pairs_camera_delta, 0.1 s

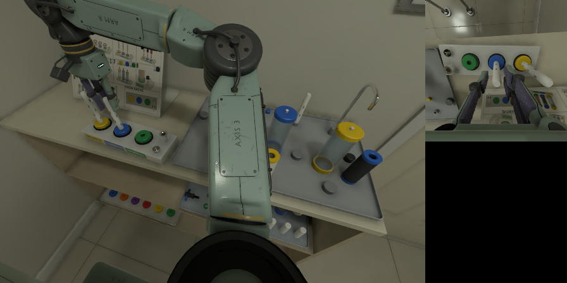R -304 -111 531, 0 66 75, -93 -27 24, 32. Base. Head 18 49. Camera 1326, 0 -66 -75

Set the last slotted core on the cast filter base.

position x=+0 y=-5 z=-6 | base forward=+0 left=+0 turn_left=+0.0 | head pan=+0.0 tilt=-0.1
